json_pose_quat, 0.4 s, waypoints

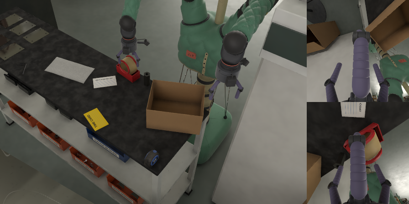R 505 -235 113, 0 0 -100, -11 -99 0, 102. L 630 345 352, 0 0 -100, 20 -98 0, 102. Camera 1441 617 1223, -53 -39 -75, -60 80 1
{"right": {"position": [0.505, -0.235, 0.113], "rotation": [0.000, -0.998, 0.057, 0.002], "gripper": 0.102}, "left": {"position": [0.630, 0.345, 0.352], "rotation": [0.001, 0.995, 0.101, -0.002], "gripper": 0.102}}

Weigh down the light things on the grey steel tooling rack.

{"right": {"position": [0.505, -0.235, 0.092], "rotation": [0.000, -0.998, 0.056, 0.002]}}
